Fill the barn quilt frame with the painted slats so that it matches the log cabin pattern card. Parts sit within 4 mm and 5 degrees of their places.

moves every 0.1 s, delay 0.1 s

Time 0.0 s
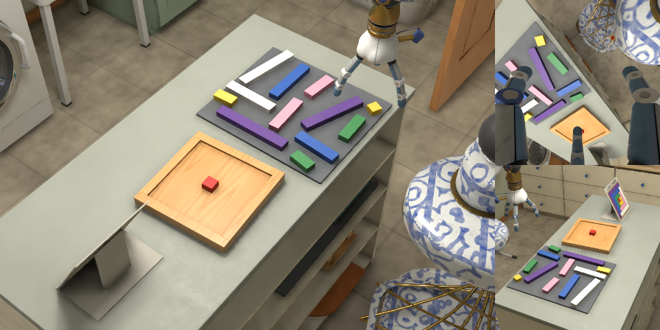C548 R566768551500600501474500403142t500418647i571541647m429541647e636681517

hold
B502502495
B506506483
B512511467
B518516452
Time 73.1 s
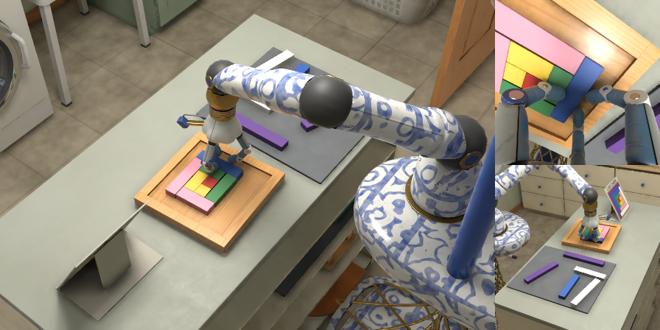C548 R481818538495600493555508583034t500471634i518513632m481513632e533721485

Ri508503500m493503500
Rt500499499m494502500
Rt500501500i504501501
hold
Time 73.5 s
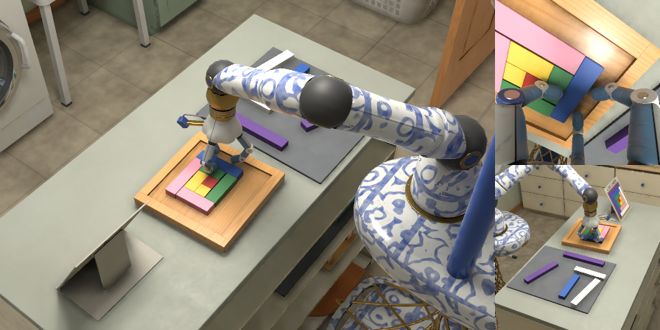C548 R481818538495600493555508583046t500468633i526516632m475515632e533721485

Rm499500500
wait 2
R504490508500498500500t500499500i501500500m499500500
R509482518500494500500
R517482534501484500500
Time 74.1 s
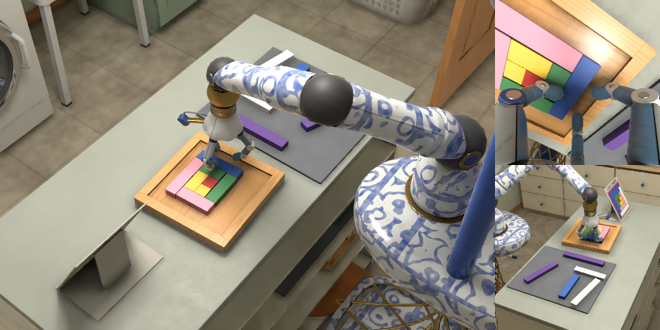C548 R482815540495600493553508584047t500468633i527516633m473515632e533720486

R522488545503473501500e502490526
R527494554503467501500e501492532
R529496558503464501500e502494537
R530498561504463500500
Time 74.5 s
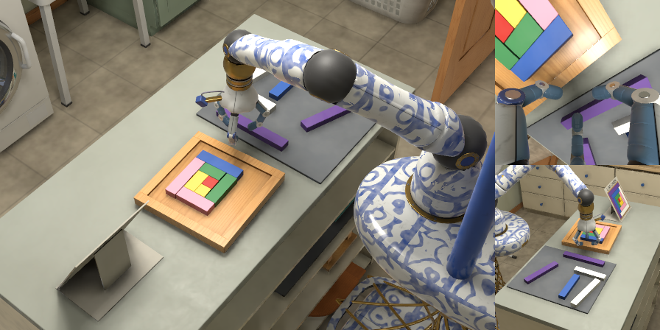C548 R492811558497600495517506598048t500468633i528516633m473515632e535715496

R529498561504463500500
R529498560503463500500
R530497560503462500500
R530497560503462499500e507503542
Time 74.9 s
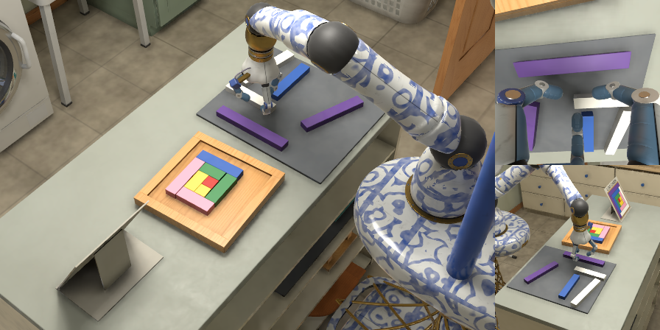C548 R506810583499600498464501593048t500468633i528516633m473515632e537713514

R529498559503464499500e507506541
R527502555502471499500e508509539
R524505548502480500500e508511535
R517509535502489500500
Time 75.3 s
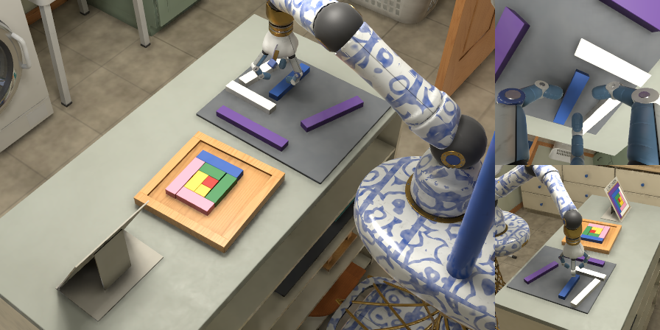C548 R519810607501600500426500567048t500468633i528516633m473515632e541716532

R511512523
R505509511
hold
hold
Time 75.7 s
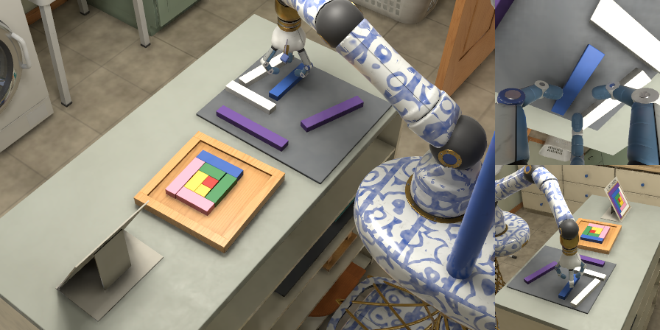C548 R524814615501600502422500562048t500468633i528516633m473515632e543720540

R500499500
R501500501
R501505500
R500510500499500501500
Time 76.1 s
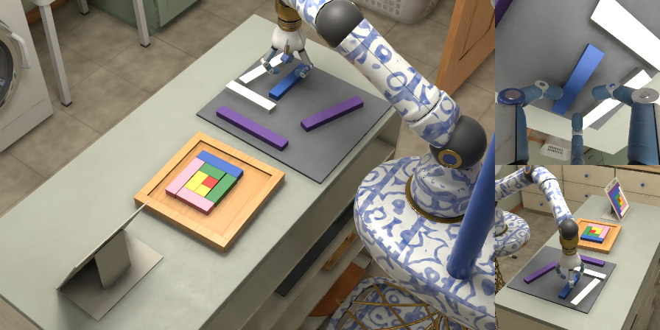C548 R524814615501600502422499562048t500468633i528516633m473515632e543720540

R500514500
R501515501499500501500
R500514500
R500510500
